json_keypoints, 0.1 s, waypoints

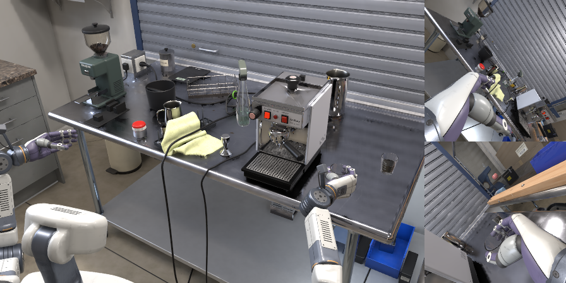R 679 -631 117, 99 8 -15, 8 -100 0, 33, tips 15 19 124, 21 68 125, 4 67 125, -13 68 121, -28 90 109. L 600 262 231, 25 -97 -3, -96 -25 12, 96, tips 15 12 123, 21 -106 124, 4 -106 125, -13 -107 122, -28 -104 102. Base. Camera -450 -427 902, 84 16 -52, 16 -99 -4
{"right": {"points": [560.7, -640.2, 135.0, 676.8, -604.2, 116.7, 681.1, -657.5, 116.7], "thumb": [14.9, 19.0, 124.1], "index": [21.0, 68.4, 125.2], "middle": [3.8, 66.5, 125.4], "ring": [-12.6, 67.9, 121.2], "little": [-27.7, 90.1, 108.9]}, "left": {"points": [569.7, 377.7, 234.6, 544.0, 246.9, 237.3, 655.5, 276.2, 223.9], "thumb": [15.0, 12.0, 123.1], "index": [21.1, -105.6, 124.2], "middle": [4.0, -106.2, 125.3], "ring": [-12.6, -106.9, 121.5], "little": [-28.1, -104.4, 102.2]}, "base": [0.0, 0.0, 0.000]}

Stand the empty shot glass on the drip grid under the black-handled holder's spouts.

{"right": {"points": [562.8, -590.5, 135.6, 679.9, -564.3, 116.1, 682.1, -603.8, 115.9], "thumb": [15.5, 30.7, 122.7], "index": [20.9, 61.9, 124.0], "middle": [4.1, 62.2, 124.0], "ring": [-12.4, 66.3, 120.8], "little": [-27.6, 90.3, 109.0]}, "left": {"points": [569.7, 377.7, 234.6, 544.0, 247.0, 237.3, 655.5, 276.3, 223.9]}, "base": [-0.2, -0.3, 0.000]}
